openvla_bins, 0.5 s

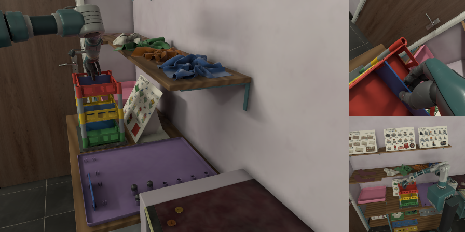R -427 -200 1416, 13 87 48, -58 -33 75, 1, tips 15 37 125, 21 55 125, 3 52 125, -12 49 122, -28 49 109. Base. Camera 679, 1 -92 -38

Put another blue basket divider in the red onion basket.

128 108 119 128 128 128 65 128 118 128 128 138 128 128 139 128 128 141 128 128 142 128 128 128 128
